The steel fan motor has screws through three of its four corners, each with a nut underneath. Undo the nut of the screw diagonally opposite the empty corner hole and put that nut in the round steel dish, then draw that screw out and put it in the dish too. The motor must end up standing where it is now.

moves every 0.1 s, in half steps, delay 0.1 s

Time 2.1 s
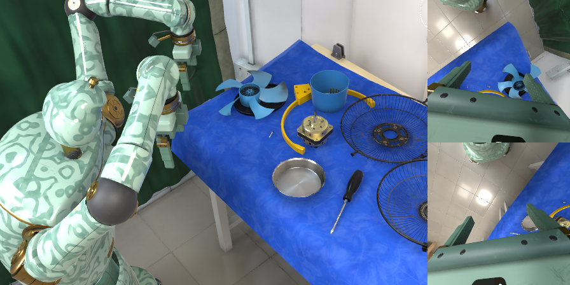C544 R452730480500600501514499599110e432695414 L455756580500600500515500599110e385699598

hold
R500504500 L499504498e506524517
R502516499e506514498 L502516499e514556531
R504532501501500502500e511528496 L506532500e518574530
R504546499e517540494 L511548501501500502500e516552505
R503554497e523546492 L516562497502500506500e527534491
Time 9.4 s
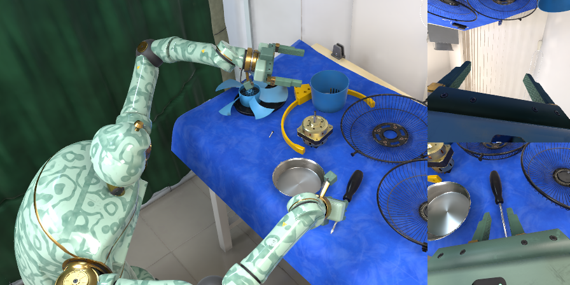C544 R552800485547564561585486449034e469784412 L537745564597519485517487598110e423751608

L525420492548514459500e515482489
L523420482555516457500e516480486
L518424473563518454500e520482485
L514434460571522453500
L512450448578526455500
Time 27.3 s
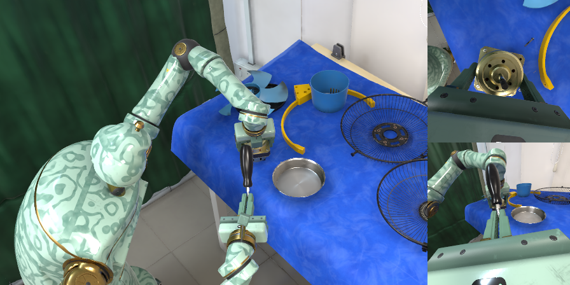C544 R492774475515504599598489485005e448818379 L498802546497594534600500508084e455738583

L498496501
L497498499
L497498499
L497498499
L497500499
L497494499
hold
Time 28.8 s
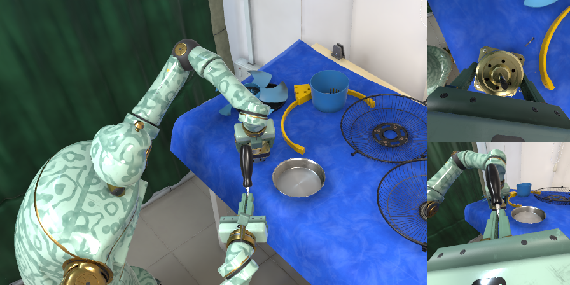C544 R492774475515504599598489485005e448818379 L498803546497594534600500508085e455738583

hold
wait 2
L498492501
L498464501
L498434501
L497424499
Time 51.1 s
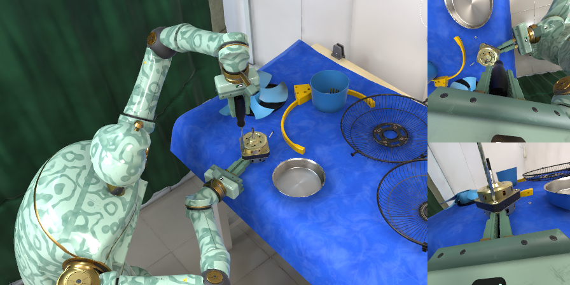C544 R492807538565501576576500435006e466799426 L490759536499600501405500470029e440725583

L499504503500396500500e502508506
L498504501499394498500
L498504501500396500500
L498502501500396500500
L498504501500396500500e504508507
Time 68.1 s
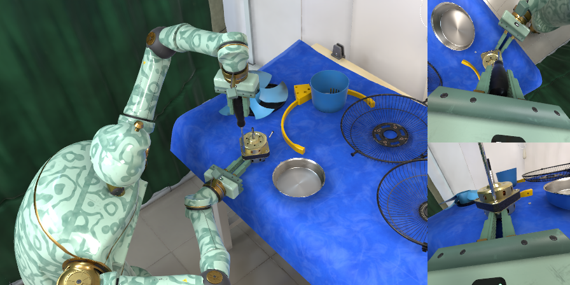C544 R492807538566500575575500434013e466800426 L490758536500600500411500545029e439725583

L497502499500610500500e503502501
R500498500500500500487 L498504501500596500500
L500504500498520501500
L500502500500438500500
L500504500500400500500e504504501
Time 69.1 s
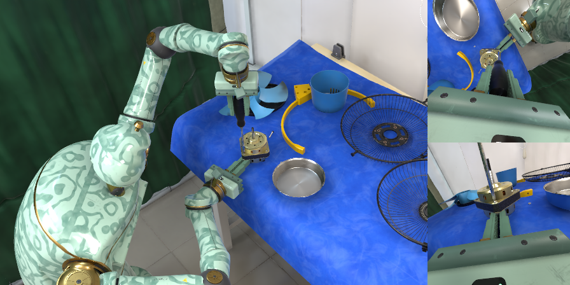C544 R492807538566500575575500434006e466799426 L490758536500600501400500504029e439725583

L500504500500390500500e502508506
L500504500500390500500
L500504500500388500500
L498502501499390498500
L498504501499390498500e501508508
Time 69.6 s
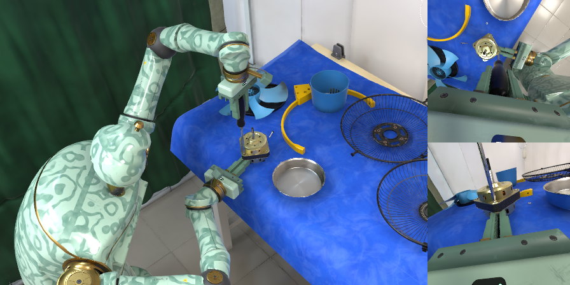C544 R492807538566500575575500434006e466799426 L491758536499600500445500416029e440725583

L499504503500390500500
L498504501500390500500
L498502501500390500500e502506506
L498504501500390500500
L498504501500390500500
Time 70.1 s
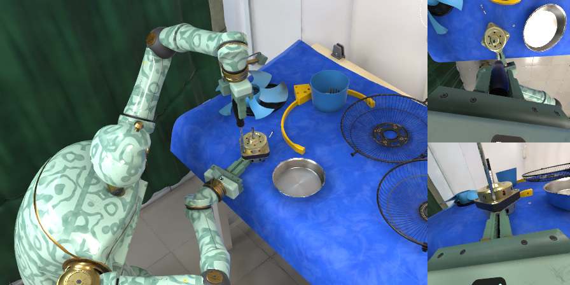C544 R492807538566500575575500434006e466799426 L490758537500600500543500410029e439726584

L497504499500390500500e502506506
L497504499500390500500
L498504501500390500500
L497504499500390500500e502506506
L497504499500390500500
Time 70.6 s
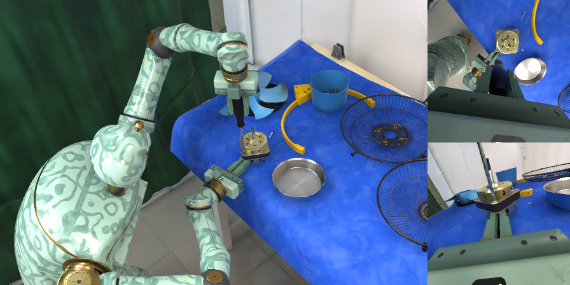C544 R492807538566500575575500434006e466800426 L490758537500600500599500489029e439726584

L499504498500390500500
L500504500500388500500
L498504501499390498500e504508507
L497504499499390498500
L499504498500398500500
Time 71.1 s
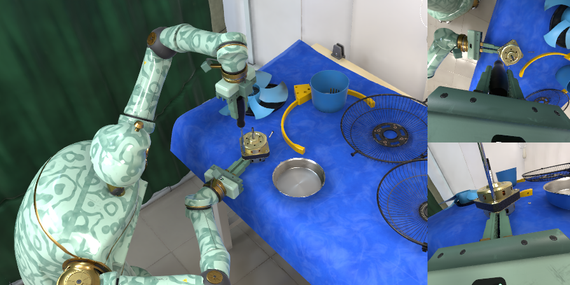C544 R492807538566500575575500434006e466799426 L490758536501600501561499579029e440726584

L500504500498434501500
hold
hold
hold
R498498501502500499510 L500504500500544500500
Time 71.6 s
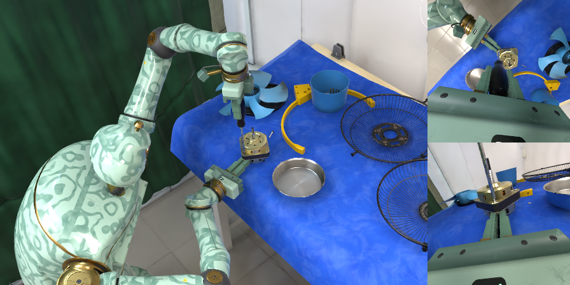C544 R492807538566500575575500434006e466799426 L490758536500600500526500596029e440726584

R498496501502500499507 L500504500500590500500e503506503
L498502501500608500500
L499504503498610501500
R499498498 L498504501498610501500e501504504
L500504500500610500500
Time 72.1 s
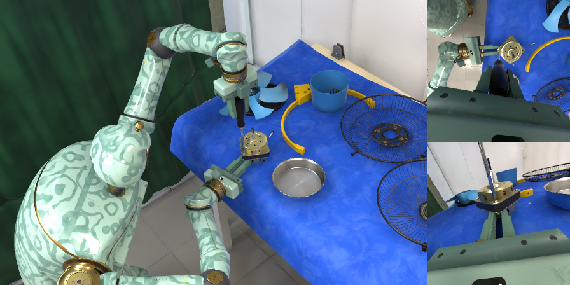C544 R492807538566500575575500434013e466800426 L490758537501600500589499545029e439726584

R500498500500500500500 L500504500500610500500
L500502500500610500500e503502503
L500502500500610500500
L501504502498610501500
L500504500498610501500
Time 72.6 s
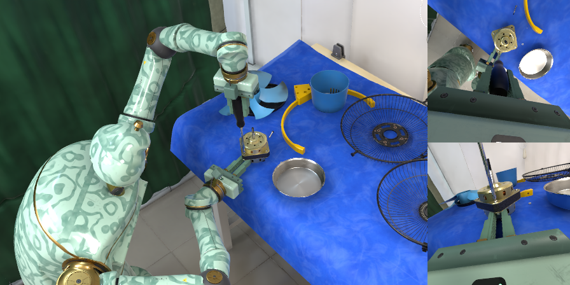C544 R492807538566500575576500434013e466799426 L490758537501600500585500448029e440726584

L500504500500610500500e504504501
L499502498500610500500
L500504500498610501500
L500502500498610501500e503504501
L499502498500610500500
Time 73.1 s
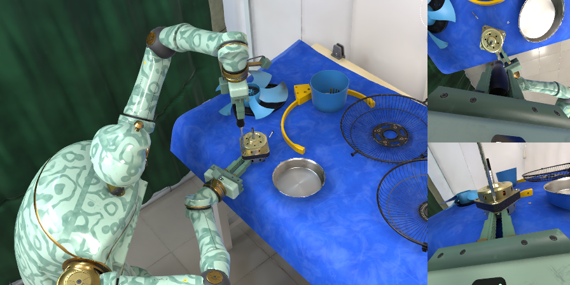C544 R492807538566500575575500434013e466800426 L490758537500600500500500400029e439726584

L499504498500612500500
L499502498500610500500e503502501
L500504500498610501500
L500504500498610501500
L497502499500610500500
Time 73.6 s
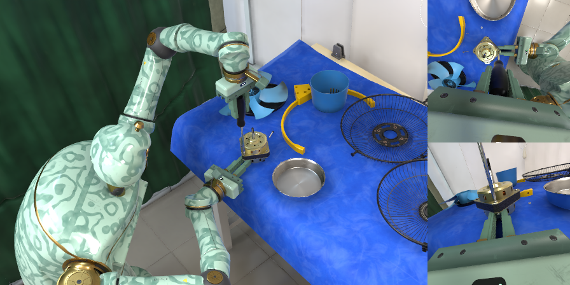C544 R492807538566500575575500434013e466800426 L491759536500600500415500448029e440726583

L497502499500610500500e503504503
L497504499500610500500
L498504501498610501500
L497502499500612500500
L498504501500612500500e503504503
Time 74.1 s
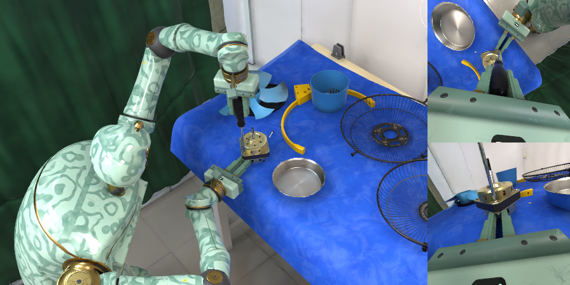C544 R492807538566500575575500434013e466800426 L490758536500600500411500545029e439725583

L498504501500610500500
R497498499500500500487 L498504501499594503500
R497498499 L499502498501520502500
L500502500500438500500e505504503
L500504500500400500500
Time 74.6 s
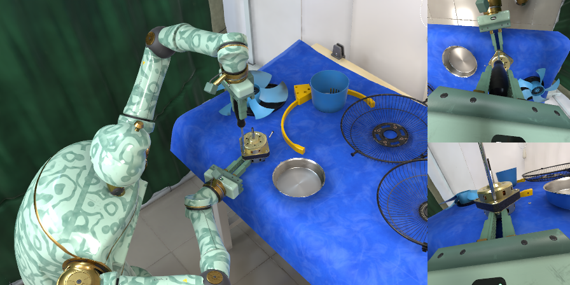C544 R492807538566500575575500434013e466800426 L490758536500600501450499586029e439725583

L500504500500392500500
L500502500500390500500e503506503
L501502502499388498500
L501504502499390498500
L500502500500390500500
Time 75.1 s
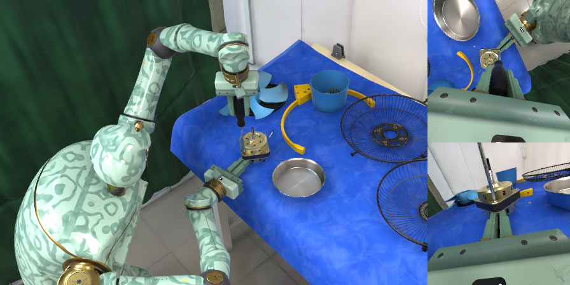C544 R492807538566500575575500434006e466800426 L490759536499600500400499503029e440725583

L500502500500390500500e504506505
R500498500 L500504500500390500500
L498504501499390498500
L498504501499390498500
L498504501500390500500e502506506
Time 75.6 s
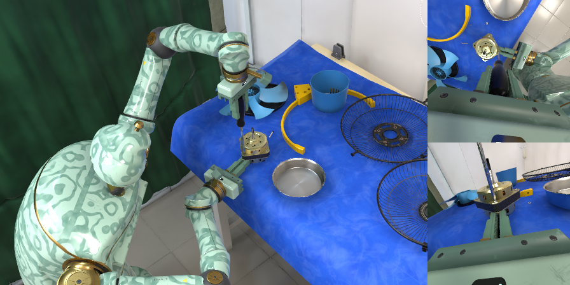C544 R492807538566500575575500434006e466800426 L490759536500600500445500416029e439725583

L501504502500390500500
L498504501500390500500
L498502501500390500500e502506506
L498504501500390500500
L498504501498390501500
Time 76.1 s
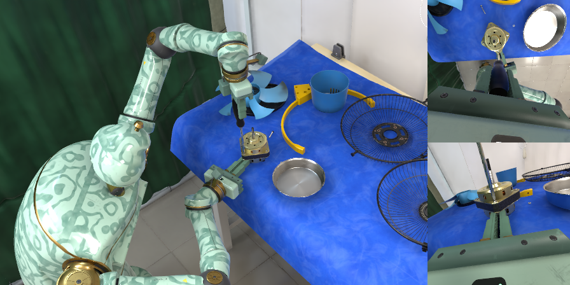C544 R492807538566500575575500434006e466800426 L490758537500600500533500406029e439726584

L498504501500390500500
L497504499500390500500e504506505
L497504499500390500500
L498504501500390500500
L498504501500388500500e504508505
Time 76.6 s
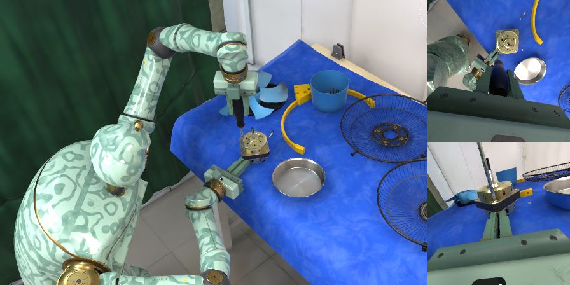C544 R492807538566500575575500434006e466799426 L490758537500600500599500489029e439726584

L499504498500390500500
L499504498500390500500
L497502499500390500500
L498504501497390499500e504506505
L500504500498396501500
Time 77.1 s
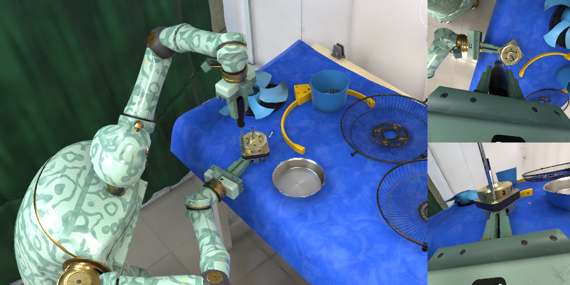C544 R492807538566500575575500434006e466800426 L490758536501600501561499579029e440726584

L500504500500434500500
L499504498500476500500
hold
hold
R498496501500500500510 L498504501498544501500
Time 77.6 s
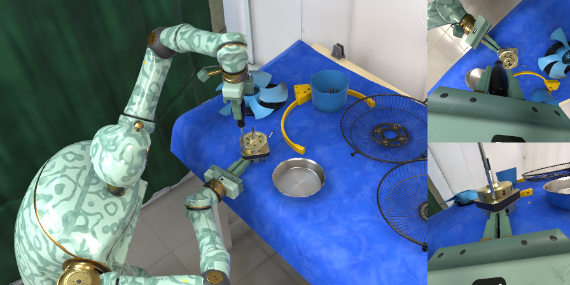C544 R492807538566500575575500434006e466800426 L490758536500600501526499597029e440726584

R498496501500500500507 L499504503498590501500e503508508
R498498501 L499504503498608501500
L500504500498610501500
L500504500500610500500
L500502500500610500500e501504504
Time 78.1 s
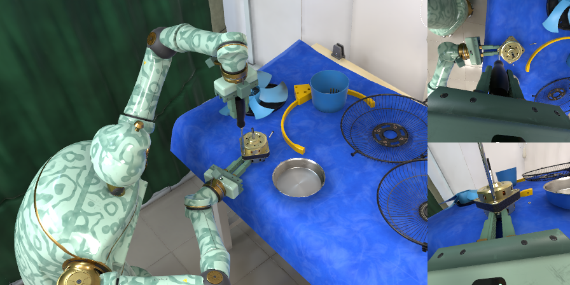C544 R492807538566501575575500434013e466800426 L490759536500600500589500546029e440726584

L500502500498610501500
L500504500498610501500
L500504500498610501500e501504504
L500502500498610501500
L500504500498610501500
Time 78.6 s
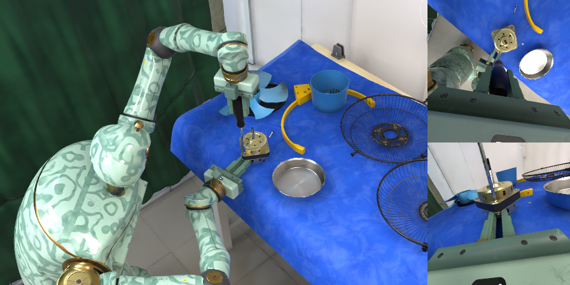C544 R492807538566501575575500434013e466799426 L490759537500600500590500457029e440726584

L498502501498612501500e501504504
L500502500500610500500
L499504498500610500500
L499504498500610500500e503504501
L500504500498610501500
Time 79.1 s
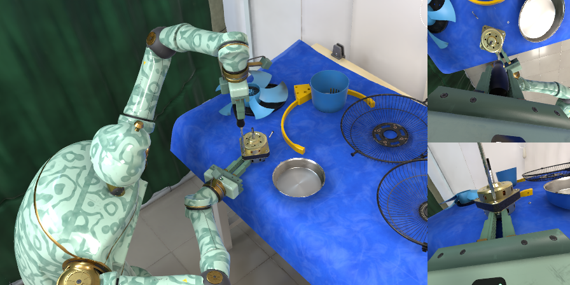C544 R492807538566501575575500434013e466799426 L490759536500600500500500400029e439725583

L500504500498610501500
L497502499500610500500
L497502499500610500500e503504503
L499504498498610501500
L500504500498610501500
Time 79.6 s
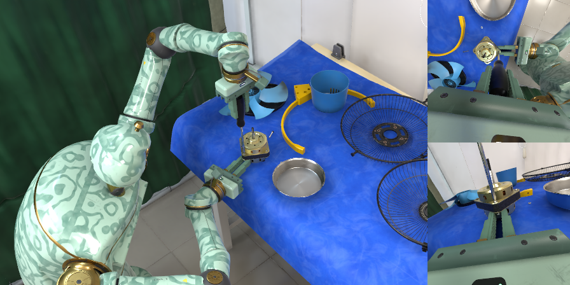C544 R492807538566501575575500434013e466800426 L490758536500600500415500448029e439725583

L497502499500612500500
L497502499500610500500e503504503
L497504499500610500500
L498504501498610501500
L498502501498610501500
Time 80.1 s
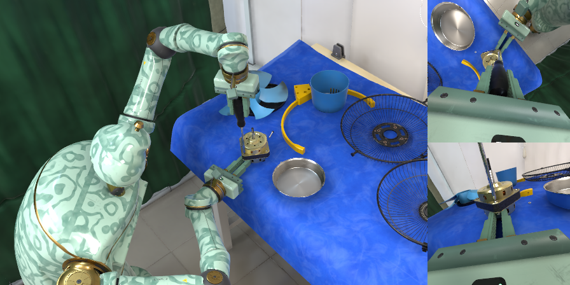C544 R492807538566501575575500434013e466800426 L490759536500600501411500546029e439725583

L498502501500610500500e503504503
R500498500500500500487 L497504499500596500500
L500504500500520500500
L500502500500438500500
L500504500500400500500e504504501
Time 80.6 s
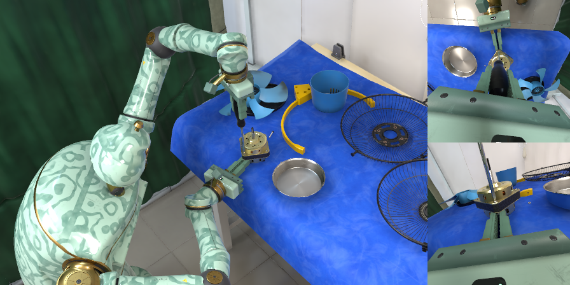C544 R492807538566501575575500434006e466799426 L490758536500600501449500586029e439725583

L500504500500392500500
L501504502498390501500
L500502500500388500500e503504503
L500504500500390500500
L500504500500390500500
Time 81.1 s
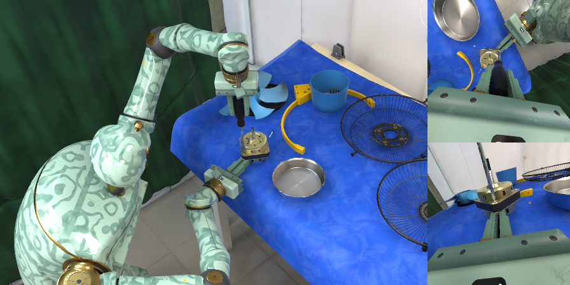C544 R492807538566501575575500434006e466799426 L490758536500600501400500503029e439725583

R498498501501500497500 L500504500500390500500
L500504500499390498500e504508507
L499504503499390498500
L499504503499390498500
L500502500500390500500
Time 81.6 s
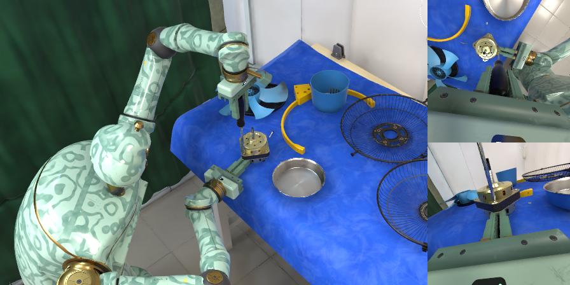C544 R492807538566500575575500434006e466800426 L490759536500600500437500423029e440726583

L500504500500390500500e504506505
L498504501499390498500
L498504501499390498500
L498502501500390500500e502506506
L500504500500388500500
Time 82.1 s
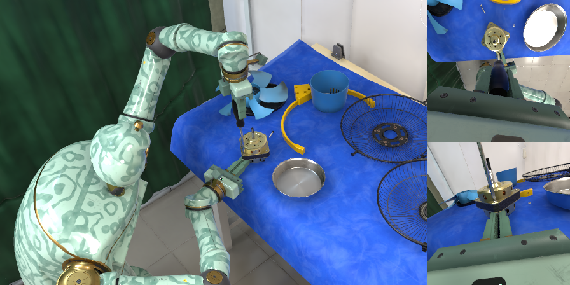C544 R492807538566500575575500434006e466800426 L490758537500600500542500409029e439726584

L498504501499390498500
L497502499499390498500
L497504499499390498500e504508505
L500504500500390500500
L500504500498390501500
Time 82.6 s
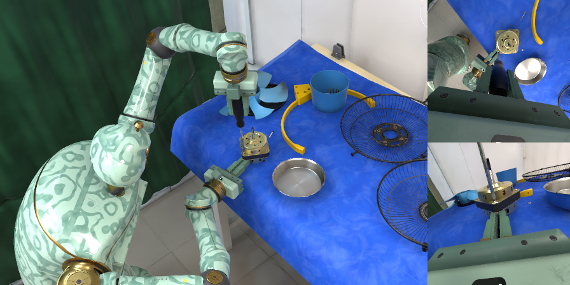C544 R492807538566500575575500434006e466800426 L490759537500600501599500489029e439726584

L497502499499390498500
L497504499499390498500e504506505
L499504498500390500500
L500504500498390501500
L499504498499396498500e506508506
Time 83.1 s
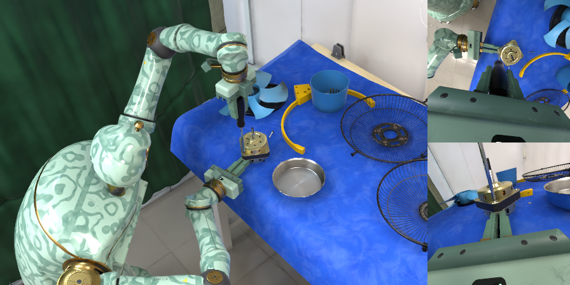C544 R492807538566500575575500434006e466800426 L490758536500600501569499572029e440726584

L500504500499434498500
L500504500498476501500
hold
hold
R500496500500500500510 L500504500497544499500
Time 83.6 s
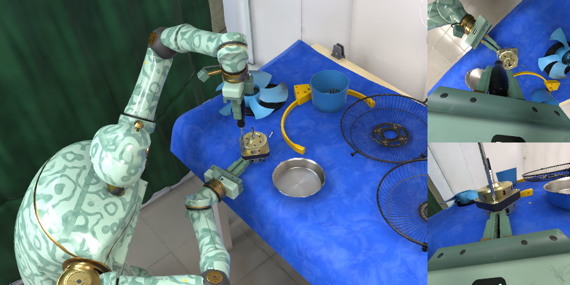C544 R492807538566500575575500434006e466800426 L490758536500600501526499596029e440726584

R500496500500500500507 L500504500498590501500
L498502501498608501500
L498504501500610500500e502506506
L498504501498610501500
L501504502498610501500
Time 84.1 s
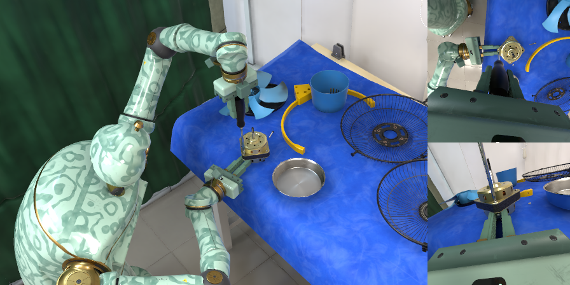C544 R492807538566500575575500434013e466799426 L490758536501600500589499546029e440726584

L500504500500610500500
L500504500500610500500e503504503
L500504500500612500500
L501504502498612501500
L500504500498610501500e503504501
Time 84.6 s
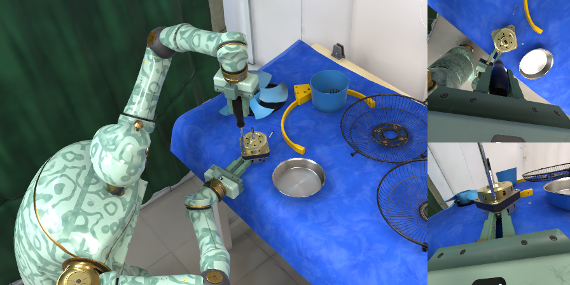C544 R492807538566500575575500434013e466799426 L490758537500600500585500447029e439726584

L500504500500610500500
L500504500500610500500
L499502498500610500500e503502501
L499504498500610500500
L500504500498610501500
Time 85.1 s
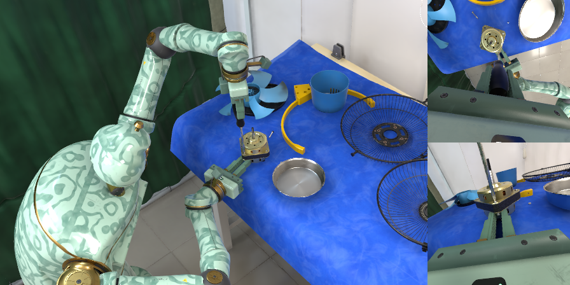C544 R492807538566500575575500434013e466799426 L490758536500600500500500400029e439726584

L500504500498610501500e503504501
L499504498500610500500
L499504498500610500500
L497502499500610500500e503502503
L498504501498610501500
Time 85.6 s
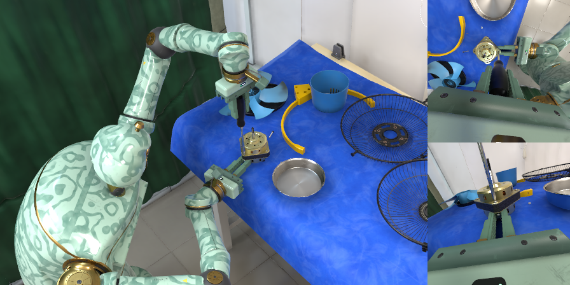C544 R492807538566500575575500434013e466800426 L490758536500600500415500448029e439725583

L500504500498610501500
L499504498500610500500
L497504499500610500500e503504503
L498504501498612501500
L498504501498612501500
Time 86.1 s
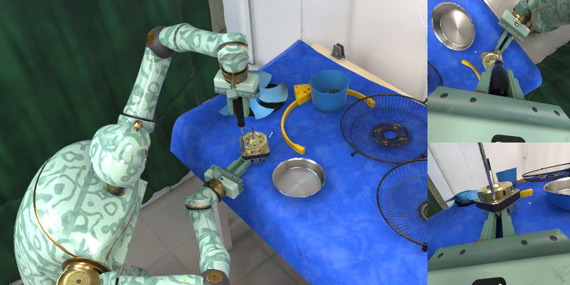C544 R492807538566500575575500434013e466799426 L490758536500600501407500536029e439725583

L497502499500610500500e501504502
R497498499500500500487 L497502499500594500500
L500504500498518501500
L500502500500438500500
L500504500500400500500e505504503
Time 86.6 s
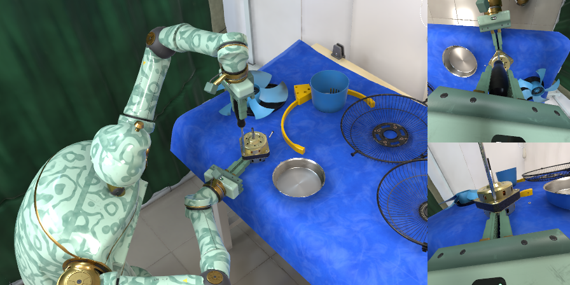C544 R492807538566501575575500434006e466800426 L490758536500600500449500586029e439725583

L500504500500392500500
L501504502500390500500
L500502500500390500500e504506505
L500504500499390498500
L500504500499390498500
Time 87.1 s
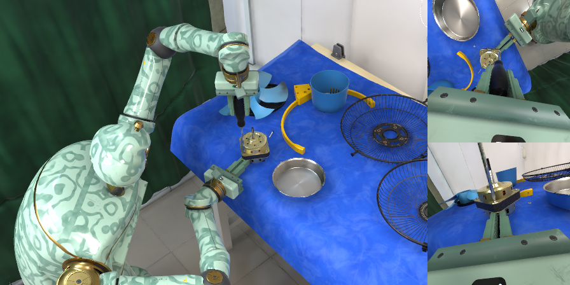C544 R492807538566501575575500434006e466799426 L490758536499600501400499503029e440725583

L500502500500390500500
L500504500500390500500e502506506
L499504503499390498500
L499504503499390498500
L498502501500390500500e502506506
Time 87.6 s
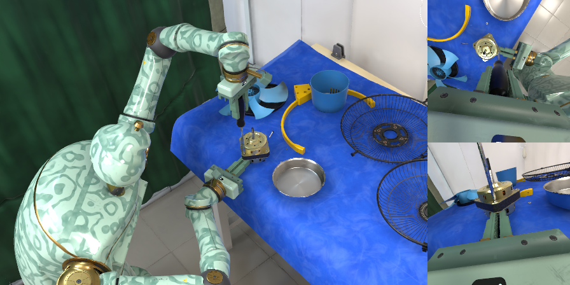C544 R492807538566501575575500434006e466799426 L490759536500600500445500417029e440725583

L500504500500390500500
L498504501500390500500
L498504501500390500500
L498504501500390500500e502508506
L498504501500388500500
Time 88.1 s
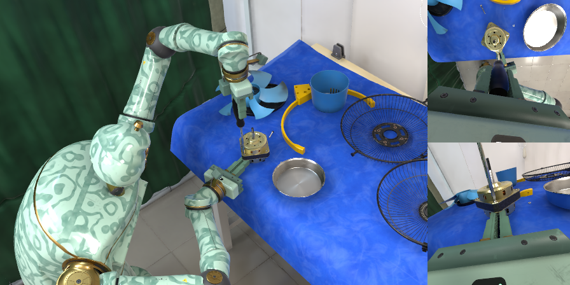C544 R492807538566501575575500434006e466799426 L490758537500600500542500409029e439725584

L498504501500390500500
L497502499500390500500e504504505
L497504499500390500500
L497504499500390500500
L497504499500390500500e503506503
